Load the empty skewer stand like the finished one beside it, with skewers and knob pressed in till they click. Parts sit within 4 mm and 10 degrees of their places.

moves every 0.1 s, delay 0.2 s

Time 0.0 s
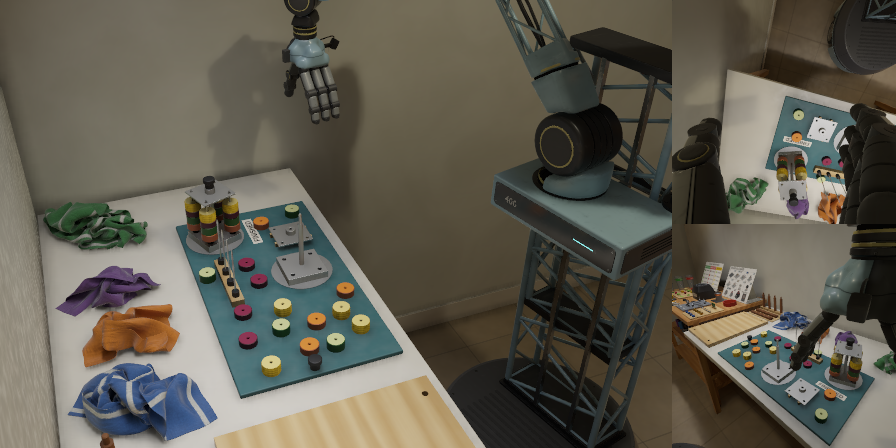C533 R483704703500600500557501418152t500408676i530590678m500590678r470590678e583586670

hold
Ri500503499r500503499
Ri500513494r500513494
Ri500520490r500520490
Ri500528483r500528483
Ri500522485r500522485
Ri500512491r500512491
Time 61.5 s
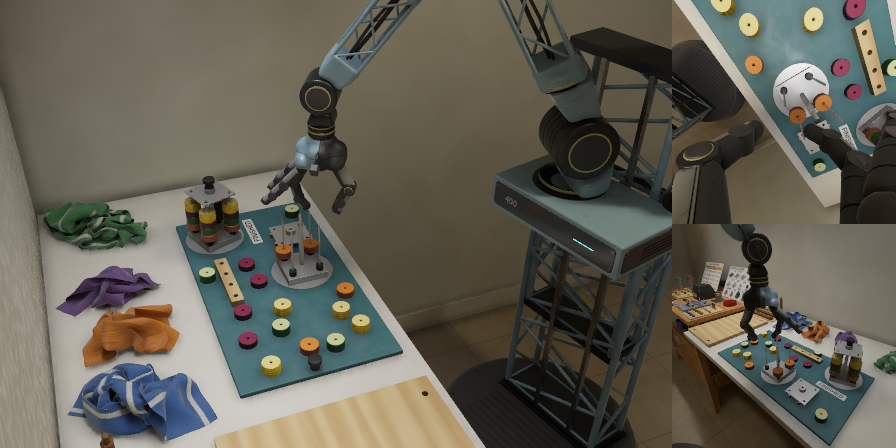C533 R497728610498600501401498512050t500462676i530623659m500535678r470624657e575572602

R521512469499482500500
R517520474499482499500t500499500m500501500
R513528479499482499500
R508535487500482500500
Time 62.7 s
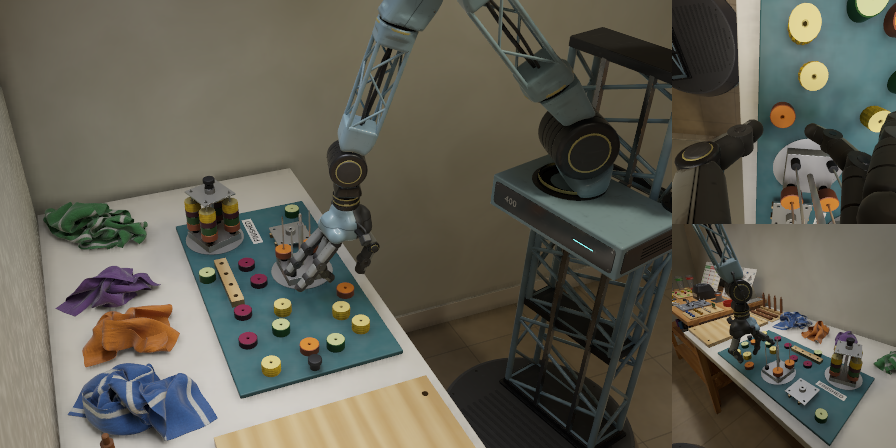C533 R509761592499600499410499457053t500461676i530622659m500537678r470624657e555586598

hold
R500506501
R500514501
R501519501
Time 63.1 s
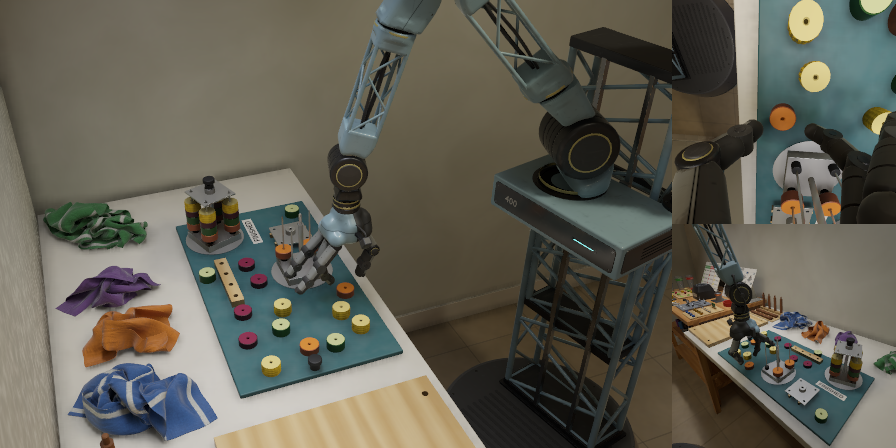C533 R509761592498600499410498457053t500461676i530622659m500537678r470624657e554586599

R501520500t500502500i500502498m500498500
R500516500t500506500m500495500
R500511500t500509500m500491500
R500505500t500505500m500490500
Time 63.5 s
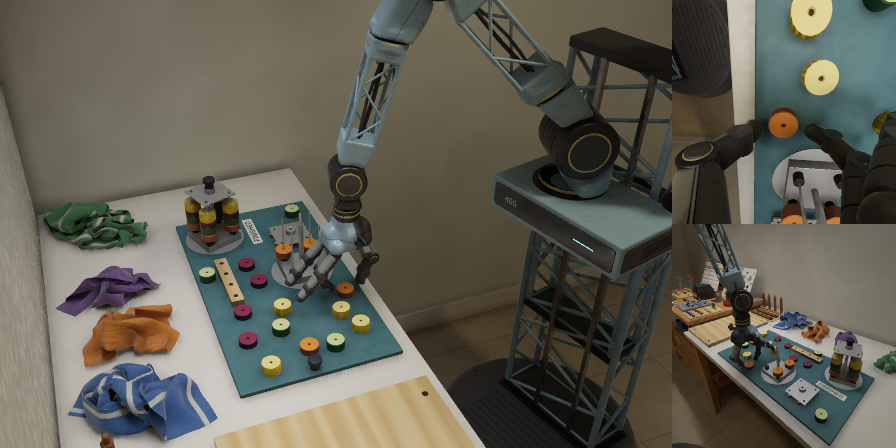C533 R510769593499600499410498457051t500462676i530622659m500536678r470624657e548592598

Rt500506500m500495500
Rt500502499m500498499
Rt500505499i500501499m500495498r500497503
R500499500t500507498i500497503m500491497r500493506
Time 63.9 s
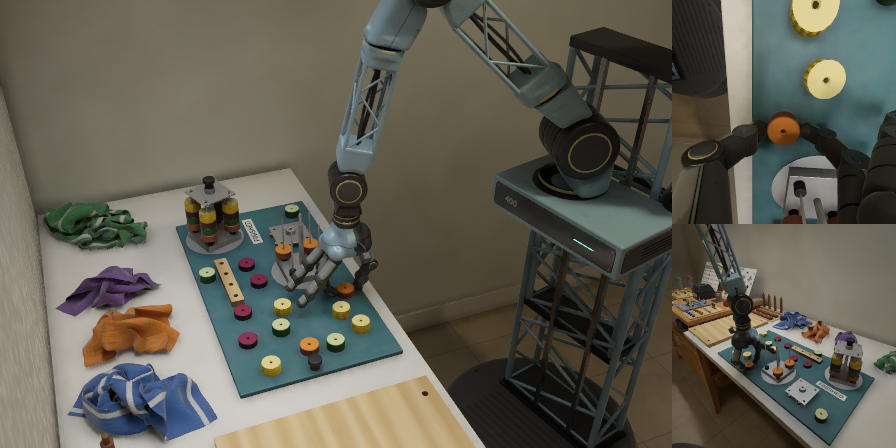C533 R509771593498600499410498457039t500468676i530621660m500530679r470624657e547592598

R500493500500498500500t500506498i500493506r500493506
R500485501500495500500i500492506m500491498r500492506
R497476504500490500500i500492506r500492506
R494469506500486500500i500493505r500492506
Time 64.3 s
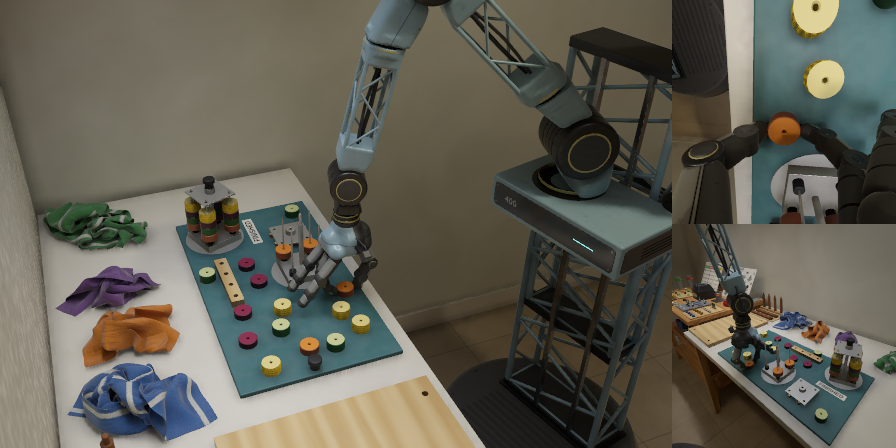C533 R509768593498600499411498454038t500469676i530615665m500529678r470617663e549590599

R492465509500484500500i500493504r500492505
R491465511500483500500i500496503r500492505
R489465511500483500500i500496502r500492505
R488466512500483500500i500496502r500492505
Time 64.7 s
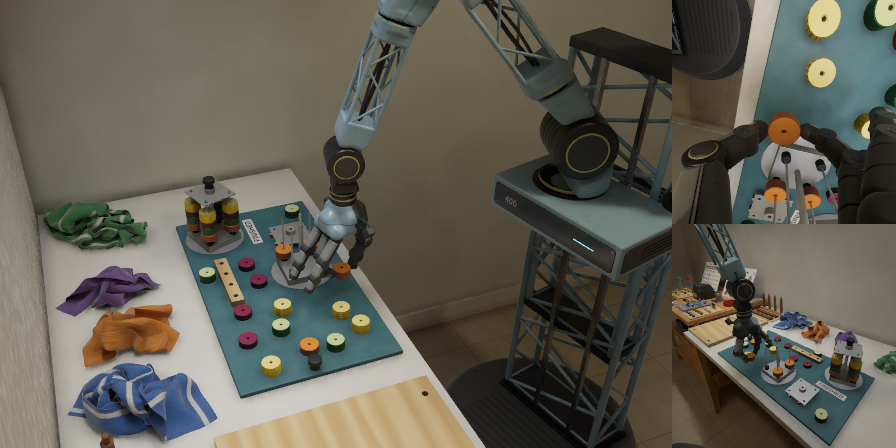C533 R506754596498600499424498436038t500469675i530607671m500529678r470607670e559582605

R488466512500483499500i500500499r500493504
R489467513500483499500
R488466512500482500500
R489467512500482500500
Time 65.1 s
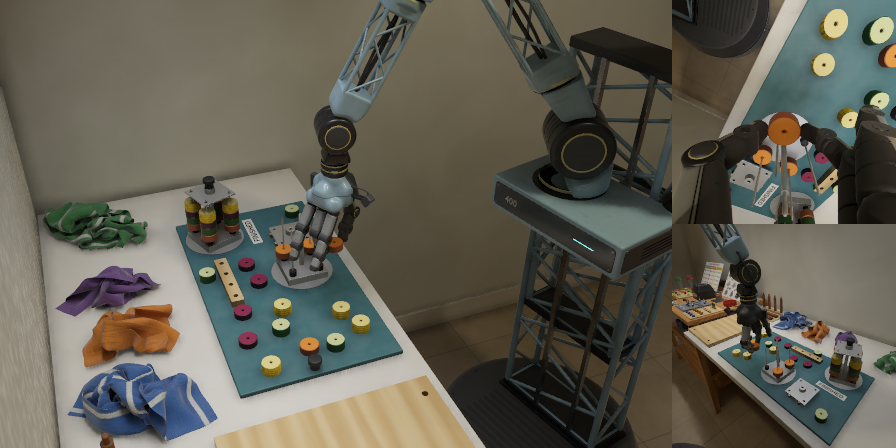C533 R501740601499600499442498418038t500469675i530601675m500529678r470599675e568576613

R489467513499483500500
R488470513499484499500i500506496r500498500
R488486513500484499500
R490504510500485500500r500498501
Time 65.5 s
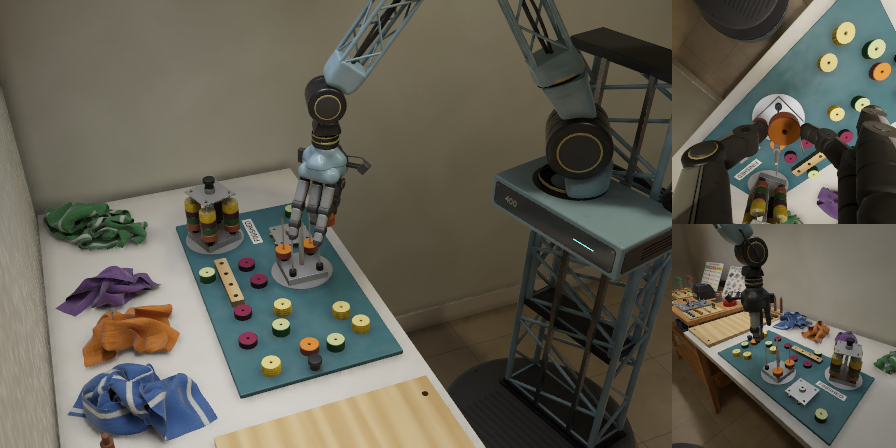C533 R497726607499600498465498406038t500469675i530602674m500529678r470598675e575572619

R494515506500490500500r500498501
R498514503500494500500
R500508500
hold
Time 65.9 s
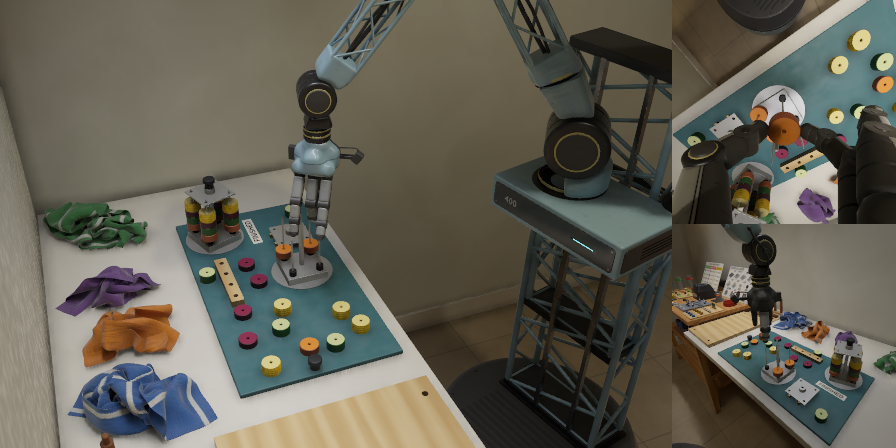C533 R494730610500600498481498402038t500469675i530602674m500529678r470595676e571575622

hold
hold
R501507500
R501514501
R500520501
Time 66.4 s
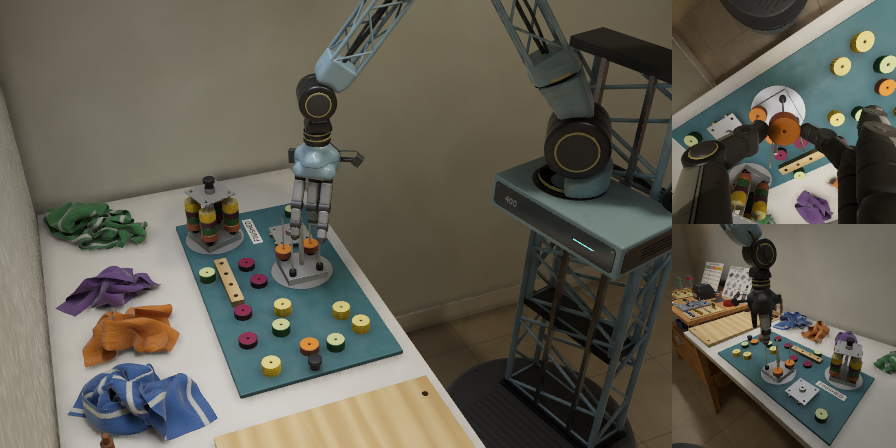C533 R494730610500600498481498402038t500469675i530602674m500529678r470595676e570576622

R500523500e485511505
R501533500
R500542500
R500547500
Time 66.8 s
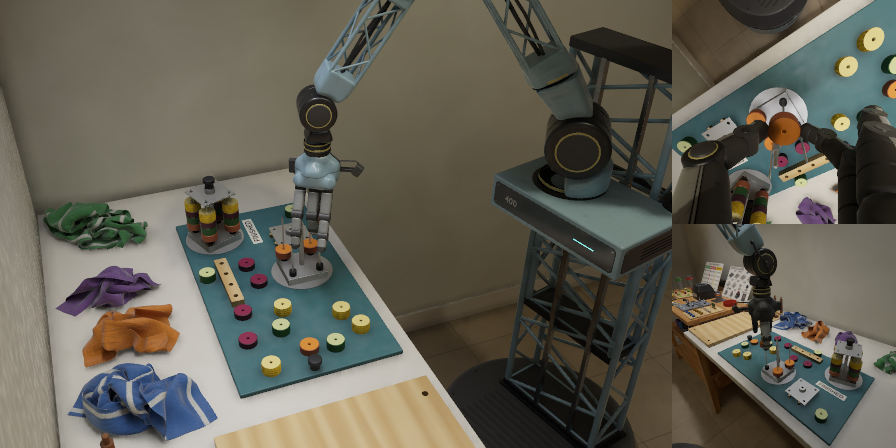C533 R494740610500600498481498402038t500469675i530602674m500529678r470595676e563581624

R501545500t500504499i500505497m500493498
R501534500t500501500i500502499m500498500
R500521500t500499500i500501500m500501500
R500510500i500499501
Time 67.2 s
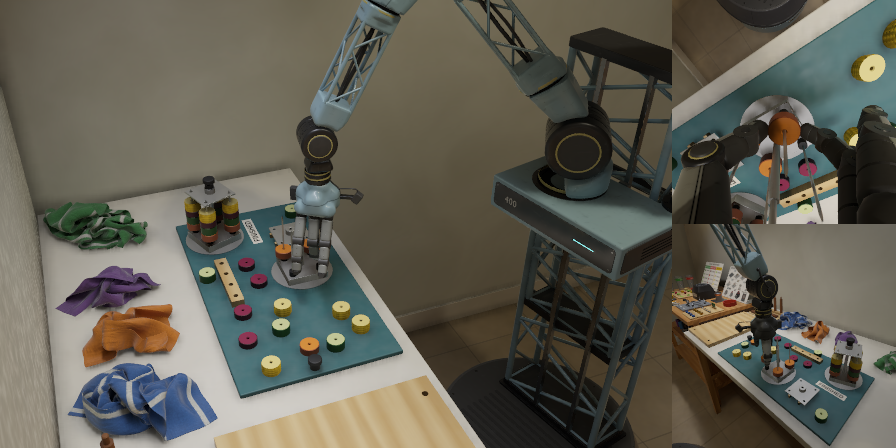C533 R494758610500600498481498402038t500469675i530603673m500530678r470595676e550590624

Rt500499500m500501500
Rt500499500m500501500
Rt500496500i500504498m500503500r500505497
R501499500t500495500m500504500
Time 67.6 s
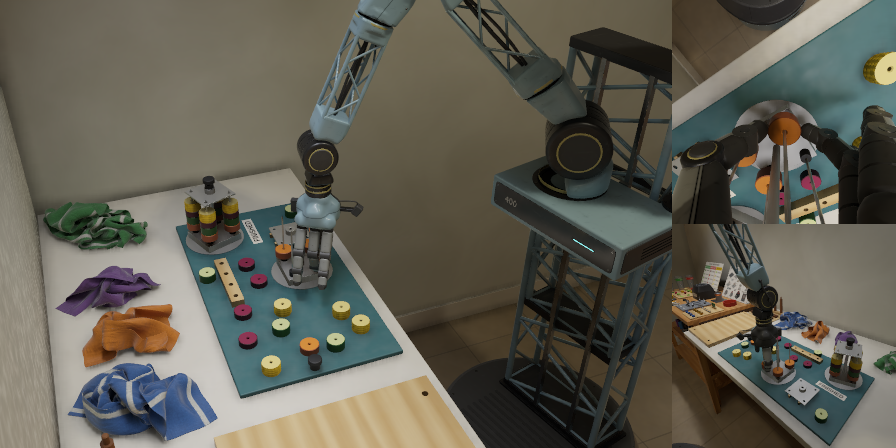C533 R494762610500600498481498402041t500467676i530602674m500531678r470595676e548592623

R501490500t500496500i500509494r500510495
R500478500i500512492r500514492
R499463500500499500500i500515489r500515491
R500452499500497500500i500510492r500515490
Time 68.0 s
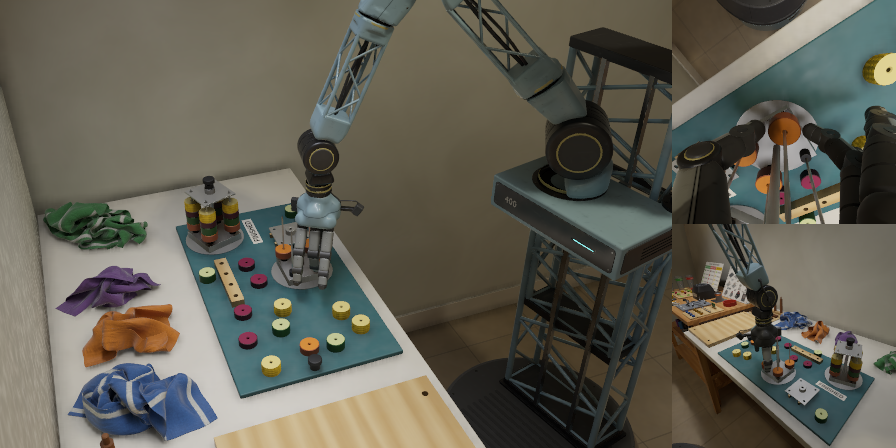C533 R494760610500600498481498402049t500463676i530608670m500535678r470602672e552589623

R500448500500491500500i500508493r500512491
R500449498500485500500i500506495r500510493
R499459487500482499500r500506495
R498472472500481499500
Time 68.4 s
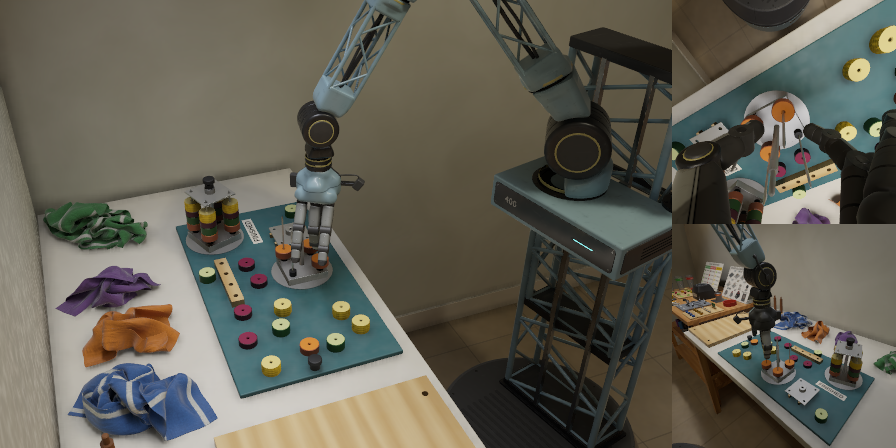C533 R494740610499600498490498401049t500463676i530621660m500535678r470620661e566579625

R497492459500481499500
R496510455500481500500t500499500m500501500r500501499
R497520454500481500500t500498500m500502500
R497522454500481500500
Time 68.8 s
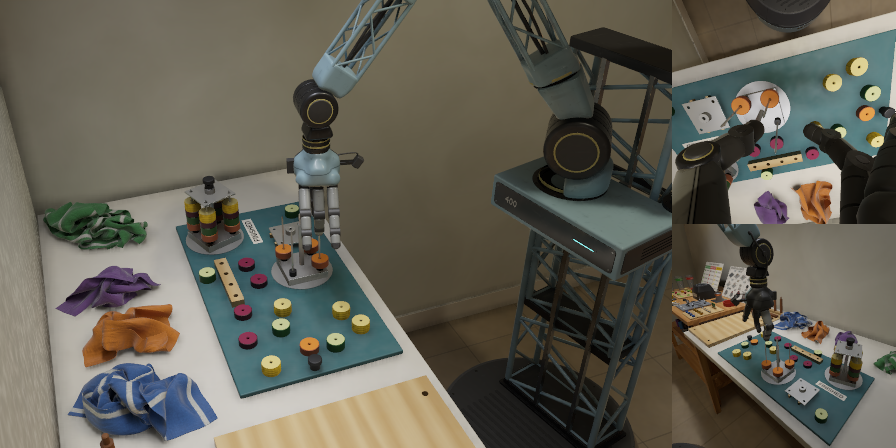C533 R494731597500600499517499402049t500463676i530624657m500535678r470624657e567578621

R497522454499481500500
R498522454499482500500
R498522454499482500500
R498521453500481500500
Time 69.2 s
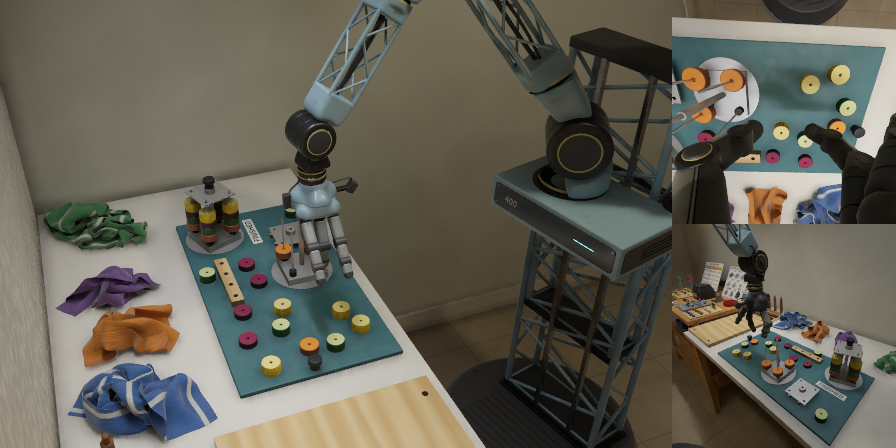C533 R492741578501600499544498410053t500461676i530624657m500537678r470624657e556585615

R498522454500481500500
R497522455500482500500
R498523458499482501500
R498523462499483501500
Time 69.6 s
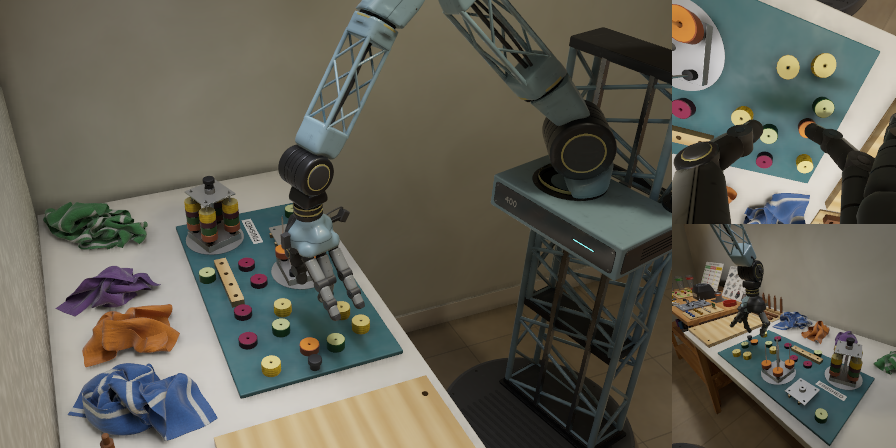C533 R492750558502600499567498425053t500461676i530624657m500537678r470625657e546593606

R499522474499488500500
R499519487500493500500
R500512497
R500504499
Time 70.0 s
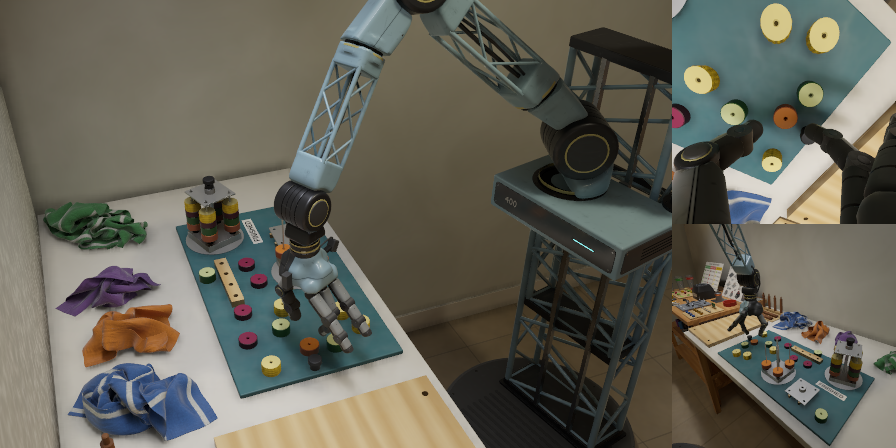C533 R491759545502600499581498441053t500461676i530624657m500537678r470625657e538602599

hold
hold
R500506501
R500513500
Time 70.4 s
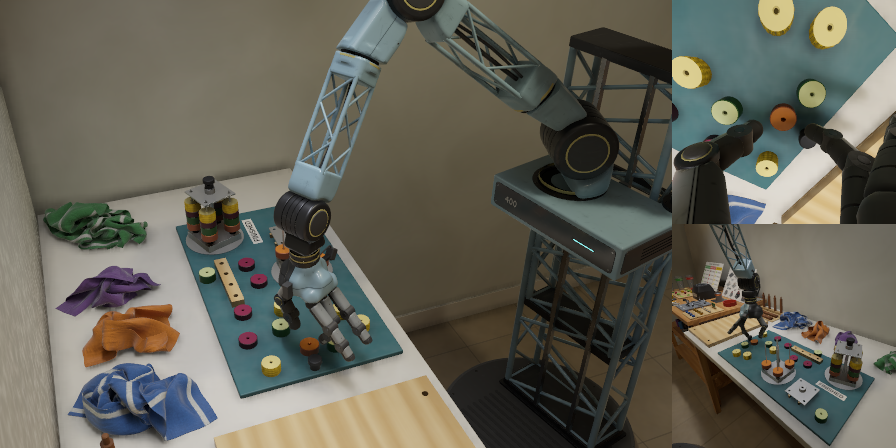C533 R491762544502600500581498442053t500461676i530624657m500537678r470625657e538602598

R500519500
R500520500t500501500m500498500
R501516500t500505500m500494500
R501510500t500508500m500491500
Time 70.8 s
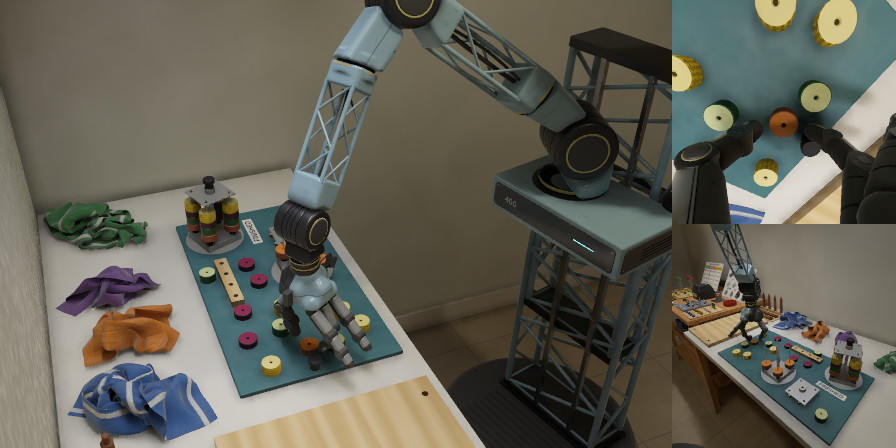C533 R491768544502600500581498442053t500461676i530624657m500537678r470625657e535606597

R500505500t500511500m500494500
Rt500505500m500494500
Rt500501500m500499500
Rt500501499m500494498r500499501
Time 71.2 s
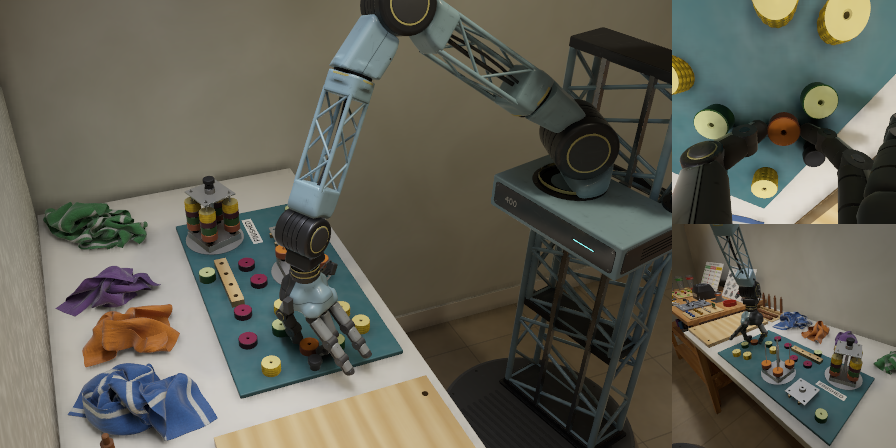C533 R491771544502600500581498442039t500469676i530624657m500530679r470625657e534608595

R501499501t500504499i500496504m500490497r500494505
R500492503t500505499i500492507r500493506
R498482508t500506499i500491508r500492506
R495473521i500490508r500492506
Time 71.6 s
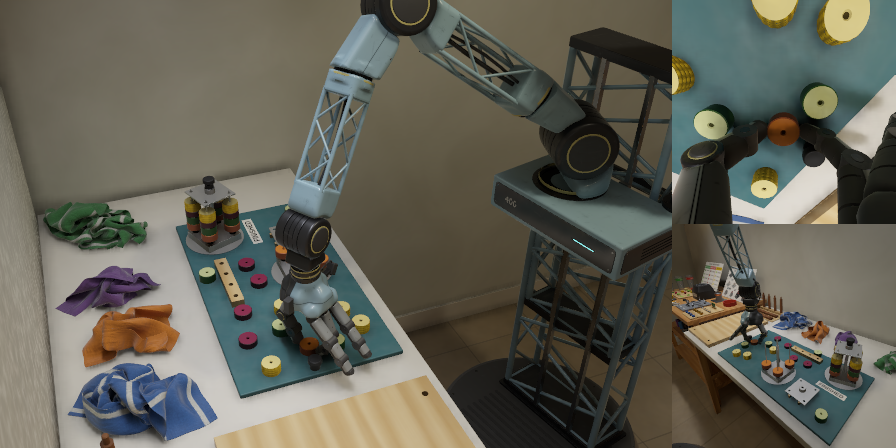C533 R491770545502600500581498442037t500468676i530621661m500528678r470620661e534607596

R493469534i500492506r500492506
R492468542i500494504r500492505
R492469545i500496503r500492505
R491469544500499500500r500492505
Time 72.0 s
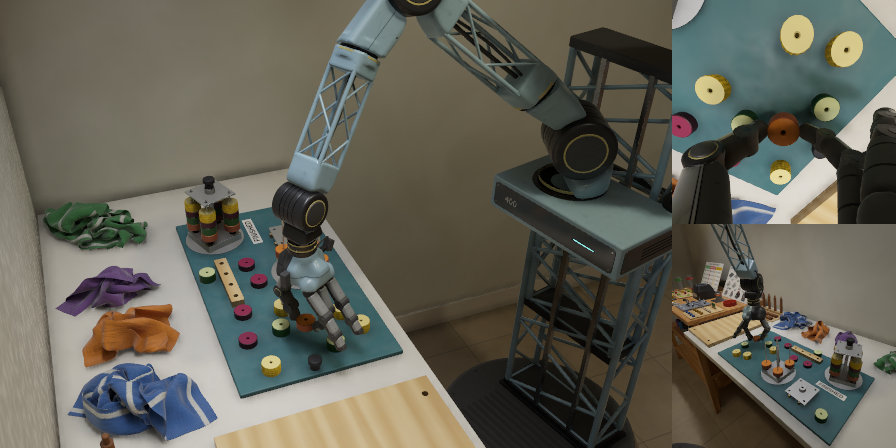C533 R488758557502600499581498442036t500468676i530610669m500528678r470611667e540599607

R491469545i500497502r500492505
R491469544i500499501r500492505
R491470545r500492504
R491470544
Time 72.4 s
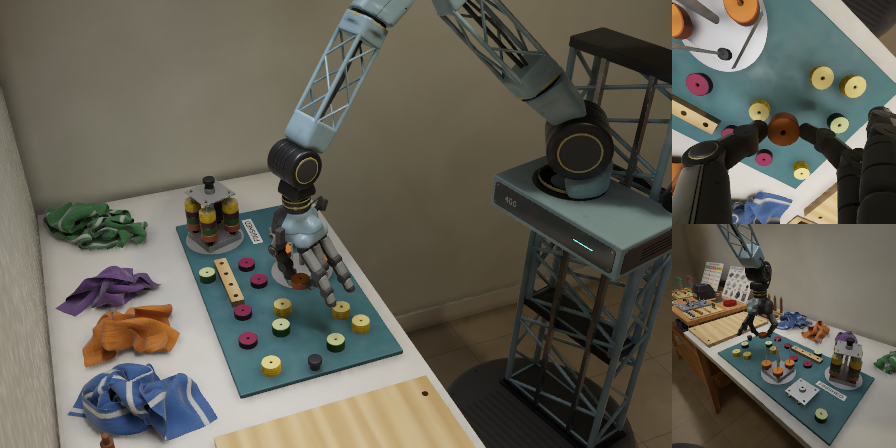C533 R484745576501600499582499443036t500468676i530608671m500528678r470601673e549591621

R491470544
R491472542r500498501
R492477540
R494489529
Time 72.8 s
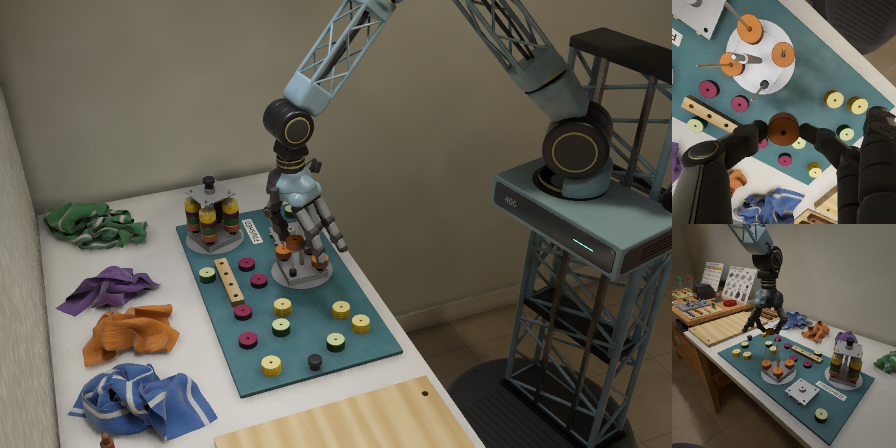C533 R481732594501600499582499443036t500468676i530606671m500528678r470596676e557586632

R497500517
R498504506500500500500
R499502502
hold
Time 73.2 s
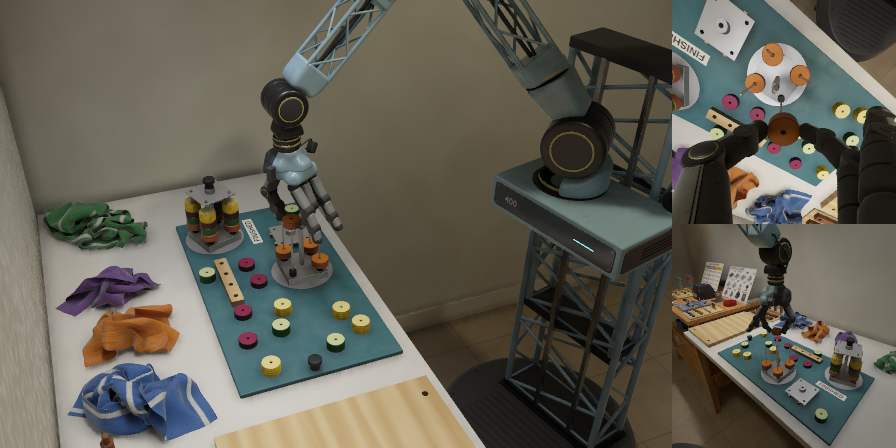C533 R479730603502600499582498443036t500468676i530606671m500528678r470595676e559586636

hold
R500506500
R500511500
R500515500
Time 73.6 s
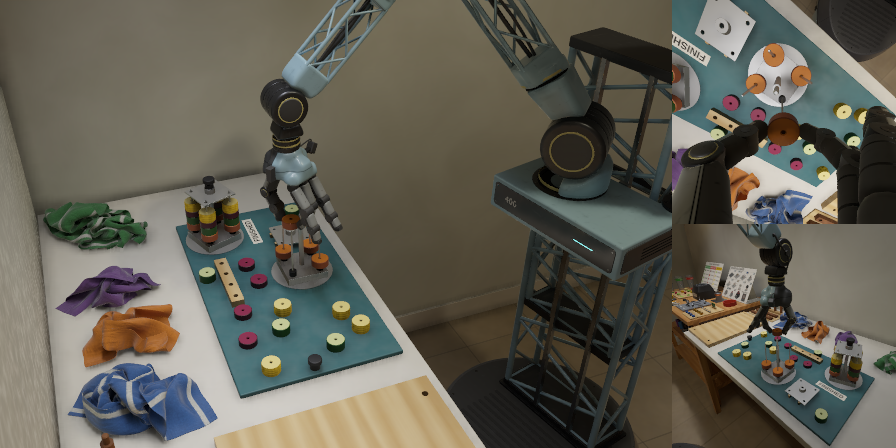C533 R479731603501600499582498443036t500468676i530606671m500528678r470595676e559586636

R500516500
R500522500
R500530500
R500537500
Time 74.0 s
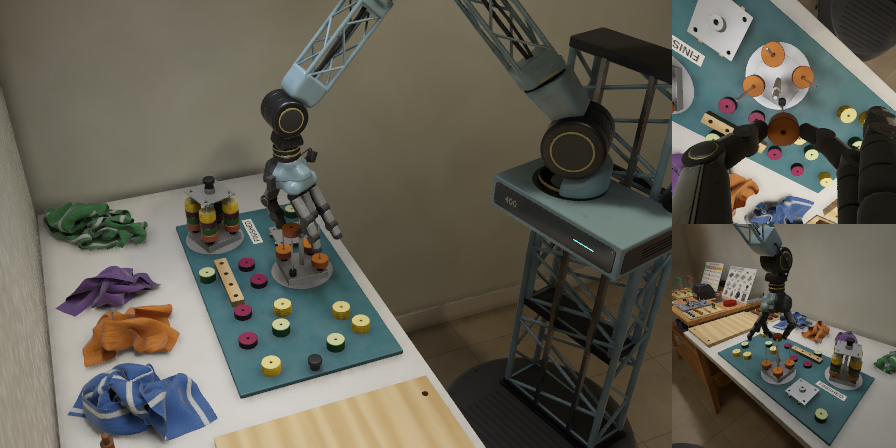C533 R479738603502600499582498443036t500468676i530606671m500528678r470595676e555590636

R501540500
R500538499
R500534500t500505499i500501499m500494499
R501525500t500502500m500498500
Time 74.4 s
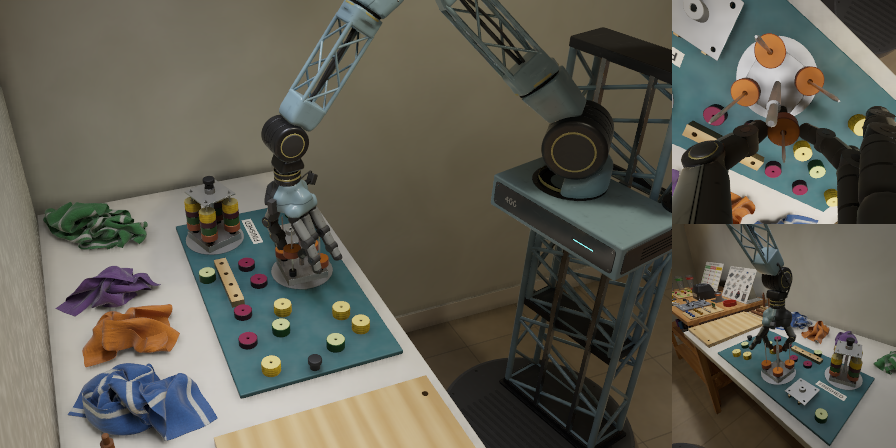C533 R478755603502600499582498443036t500468676i530606671m500528678r470595676e546598636

R501516501t500499500i500501500m500501500
R500507500
Rt500499500
Rt500498500m500501500
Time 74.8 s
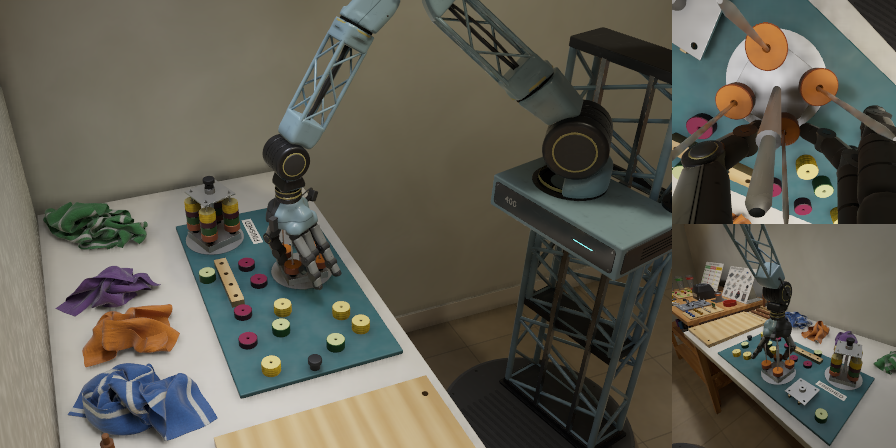C533 R478762603502600499582498443039t500467676i530605672m500530678r470595676e541602635

Rt500496500i500499501m500503500
R500499500t500495500i500506496m500506500r500510495
R500490500i500512492m500505500r500517491
R500477500t500498500i500512491r500523486e512489506
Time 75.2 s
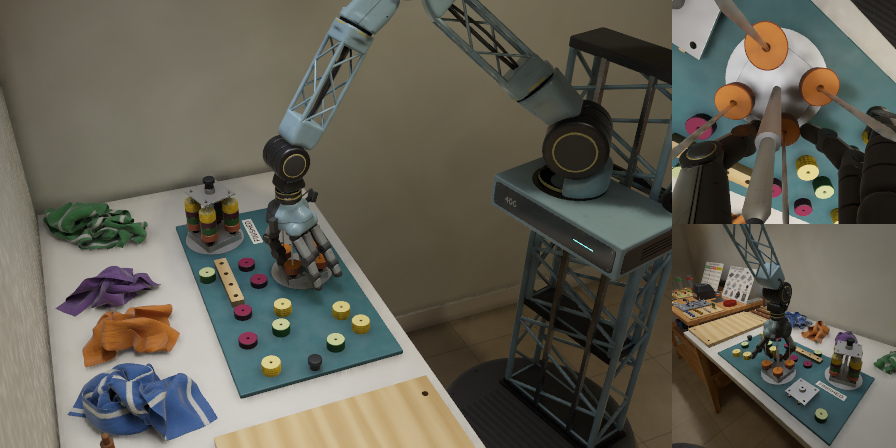C533 R478762603501600499582498443045t500464676i530608671m500532678r470597676e542602635

R500462500i500509493r500516489
R501451500i500505496r500510492
R501445497500501500500i500505496r500507494
R503446493500503499500r500506495
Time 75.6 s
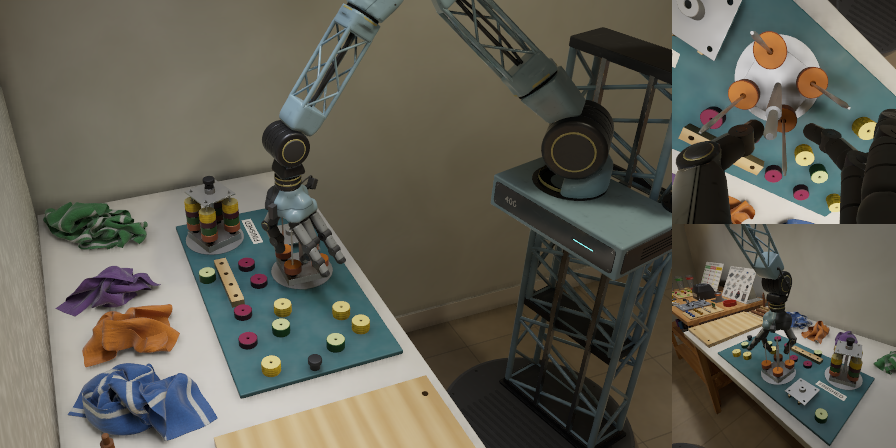C533 R478748603501600499582499443050t500462676i530617664m500535678r470618662e549594637

R508463482500509499500i500505496
R513483470500515499500t500499500i500505496
R517502462500519500500
R517512460500520500500
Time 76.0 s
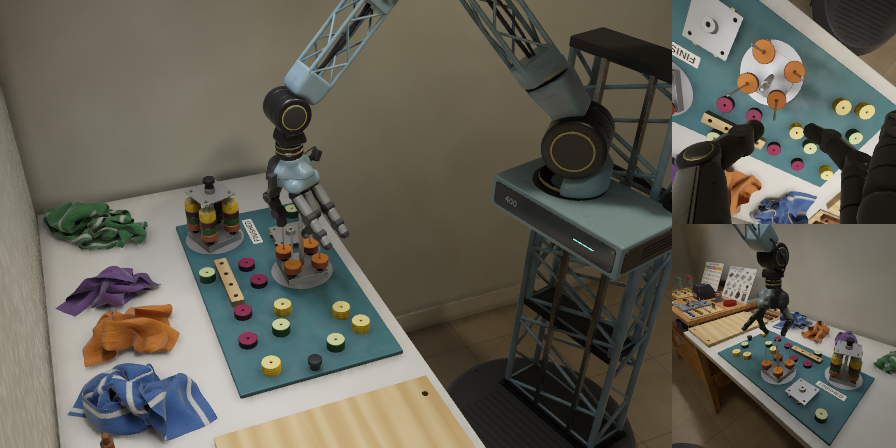C533 R482732596501600499574498433050t500462676i530622659m500535678r470625657e559585632

R518517460500519500500i500502498
R518518461500519500500
R518518461500519500500
R518517461500519500500
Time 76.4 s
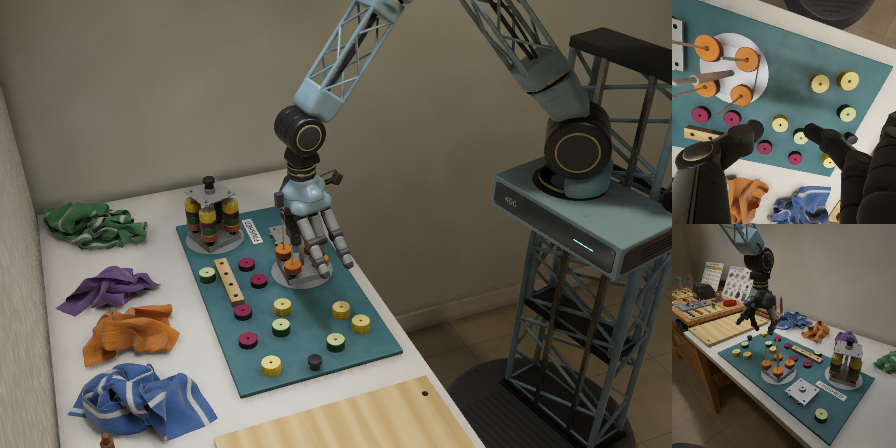C533 R489738580501600499552499415050t500462676i530623659m500535678r470624657e557584619

R518518461500519500500i500503497
R518518461500519500500
R518518461500519500500
R517519462499519500500
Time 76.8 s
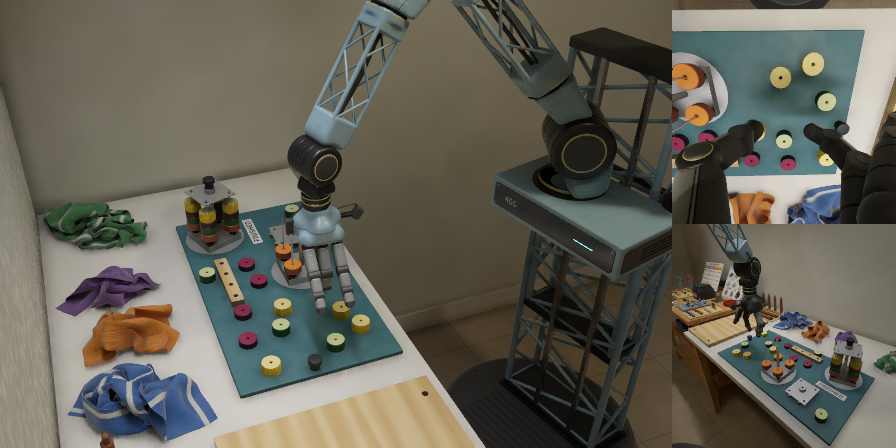C533 R497746563501600499526499403050t500462676i530623659m500535678r470624657e555585604

R515523466499518500500
R513526473500517500500
R508525482500512500500
R504521492500507500500
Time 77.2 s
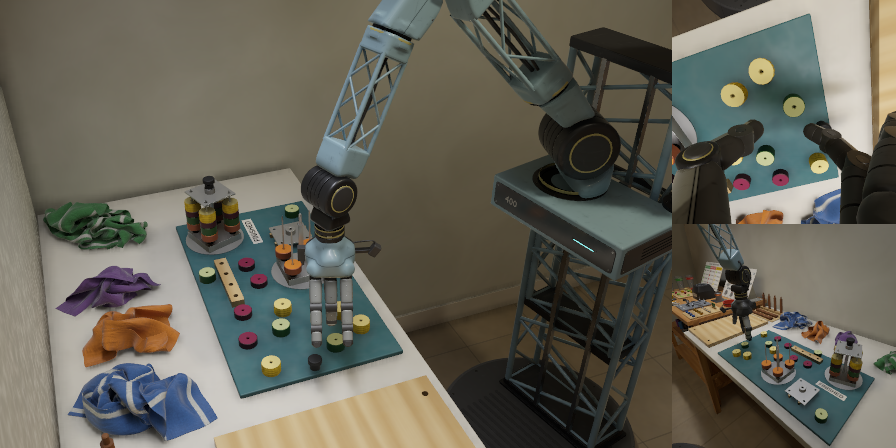C533 R504756549500600498499498400050t500462676i530622659m500535678r470624657e552589589

R501512499
hold
R500500500
hold
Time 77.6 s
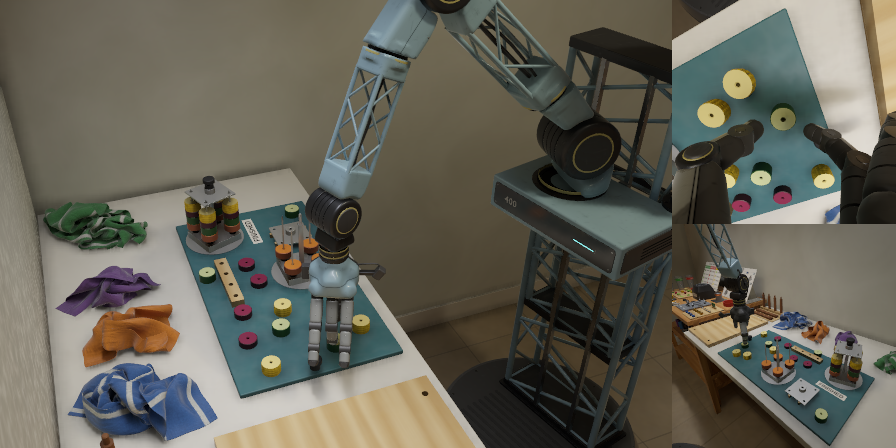C533 R505761547500600498493498400050t500462676i530622659m500535678r470624657e549593585

hold
R501505500
R501511500
R501518500
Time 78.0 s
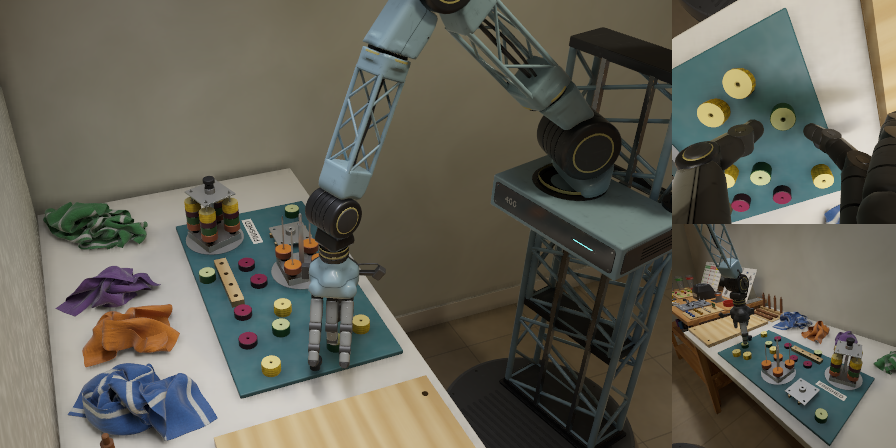C533 R505762547500600498493498400050t500462676i530622659m500535678r470624657e549593585

R500520500t500501500i500502498m500499500
R501518501t500505500m500495500
R500512500t500508500m500492500
R500506500t500511500i500503497m500490500
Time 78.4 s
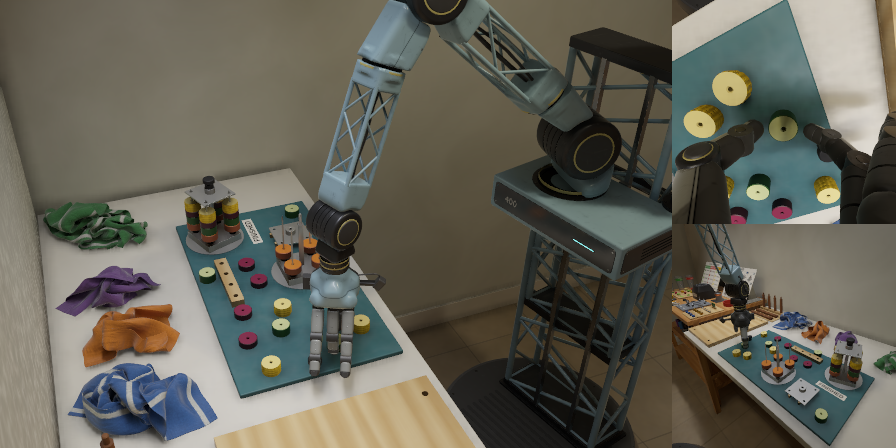C533 R505770547501600498493498400048t500463676i530622660m500534678r470624657e545598582

Rt500503499i500503498m500496499
Rt500505499i500499501m500492498r500496503
Rt500505498i500494505m500491497r500491507
Rt500506499i500492506
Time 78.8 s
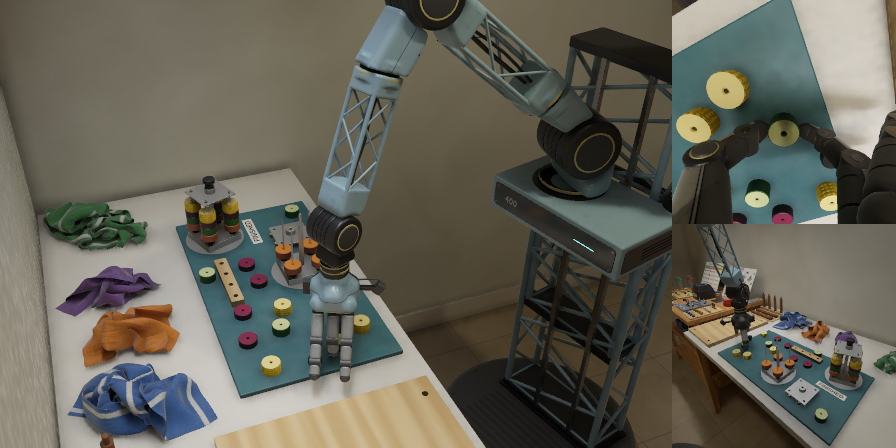C533 R505771547500600499493499400037t500468676i530622659m500528678r470623658e544599581

R500494501i500491507r500492506
R500485503t500506499i500492506r500492506
R498476514500501500500i500492505r500492505
R496470528i500494504m500492498r500492505
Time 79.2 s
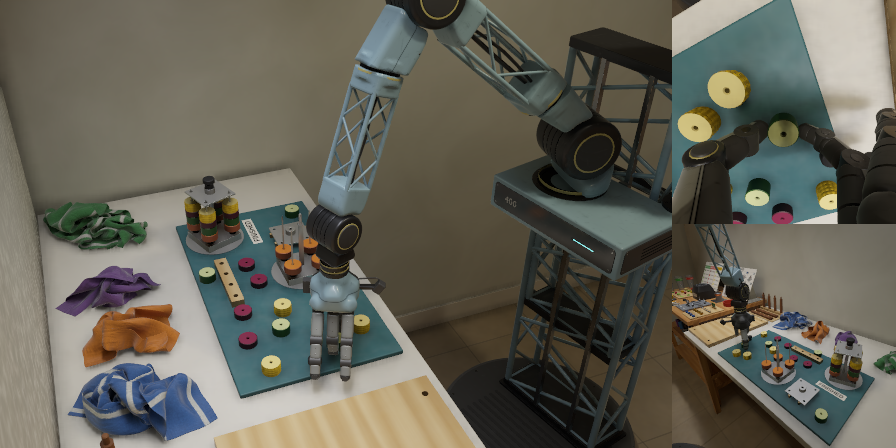C533 R505769547500600499493499400035t500469676i530613667m500527678r470613666e546597583

R493468538499501500500r500492505
R493470542499502500500i500495503r500492505
R493471543i500496502r500492505
R494471542
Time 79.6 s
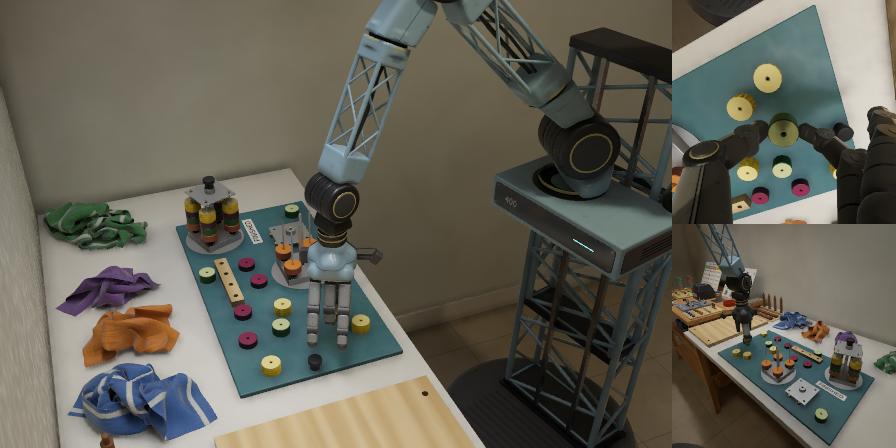C533 R502756562500600498491498400035t500469676i530606671m500527678r470603672e552588596

R494471542501501500500i500497501
R493472542500502500500i500496502r500499500
R493472542
R493471543500501499500i500495502
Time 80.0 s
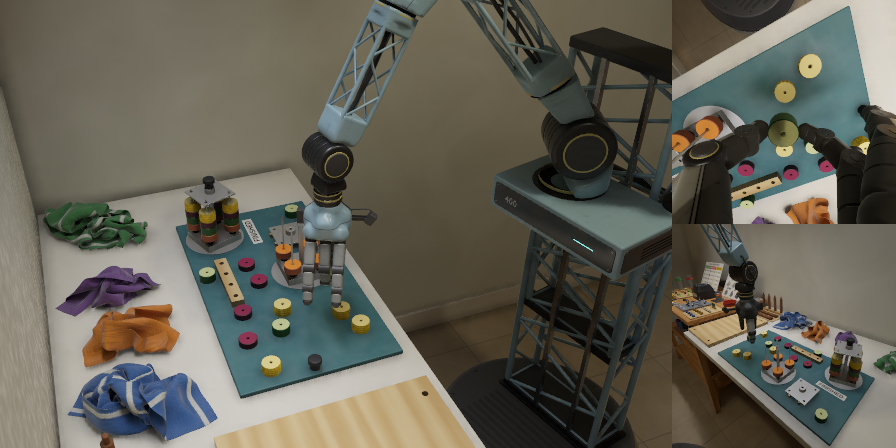C533 R499744579499600498489498401035t500469676i530601674m500527678r470598675e561581609

R493471542501501499500r500498501
R493472542501502500500
R493477541i500498501r500497501
R493483540500501500500
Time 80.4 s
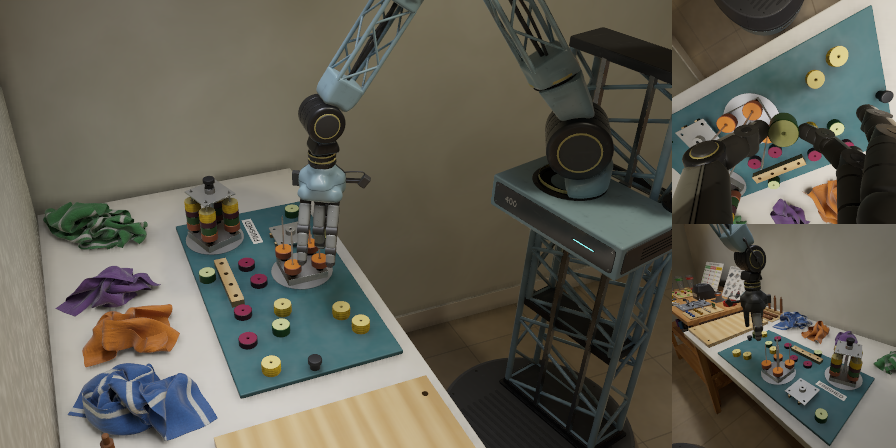C533 R496732597500600498487498401035t500469676i530596676m500527678r470597676e570575619

R495497528
R498508514
R500510503
R500505500
